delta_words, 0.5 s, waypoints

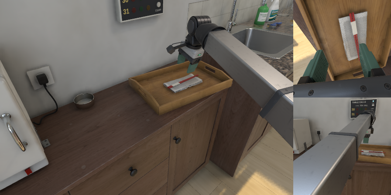R 167 358 758, -13 97 22, -50 -26 83, 60. Camera 530, -2 57 82, 100 3 0

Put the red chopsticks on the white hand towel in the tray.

done
